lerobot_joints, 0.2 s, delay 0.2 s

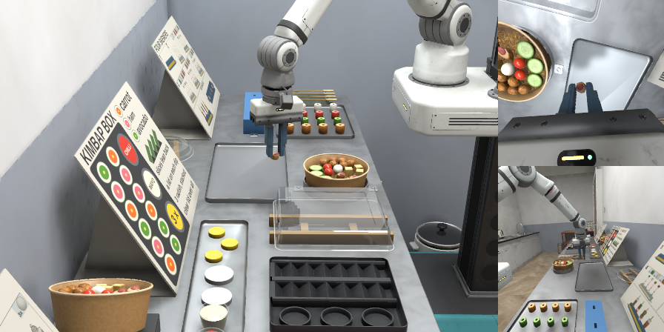R joints -41 47 86 0 45 -66, 525 422 98, 1 0 -100, 95 30 1, 17. Torso joints 539. Base. Camera 558 1808 664, 2 -92 -40, -100 -2 0
{"j1.pos": -41.2, "j2.pos": 47.3, "j3.pos": 86.3, "j4.pos": 0.4, "j5.pos": 45.3, "j6.pos": -66.4, "grip.pos": 15, "t1.pos": 539.1, "forward.pos": 0.0, "left.pos": 0.0, "turn_left.pos": 0.0}

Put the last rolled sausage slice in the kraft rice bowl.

{"j1.pos": -50.9, "j2.pos": 42.2, "j3.pos": 97.0, "j4.pos": 0.4, "j5.pos": 39.5, "j6.pos": -41.8, "grip.pos": 13, "t1.pos": 539.1, "forward.pos": 0.0, "left.pos": 0.0, "turn_left.pos": 0.0}
